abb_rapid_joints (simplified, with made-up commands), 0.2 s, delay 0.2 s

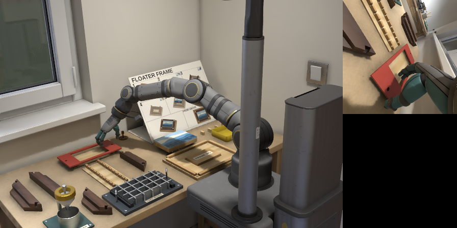R joints 3 64 32 48 1 49 -90, 655 187 46, 34 -10 -94, 3 100 -9, 64, tips 13 1 105, 18 78 105, 4 77 106. Torso joints 523. Base. Camera -700 928 749, 73 -58 -36, -63 -77 -4
MoveAbsJ [3.0,64.2,32.0,47.6,0.8,49.1,-90.1], v10, fine, tool0;
g_MoveTo 64.1;
Set_thumb [12.5,0.6,104.6];
Set_index [17.9,77.6,105.3];
Set_middle [3.7,77.1,105.5];
Set_torso [522.7];
Set_base [0.0,0.0,0.0];

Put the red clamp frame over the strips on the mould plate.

MoveAbsJ [3.5,65.1,32.5,48.9,1.0,47.4,-91.5], v40, fine, tool0;
g_MoveTo 63.9;
Set_thumb [12.6,0.7,104.6];
Set_index [17.9,77.7,105.3];
Set_middle [3.7,77.3,105.6];
Set_base [-0.1,0.0,0.0];
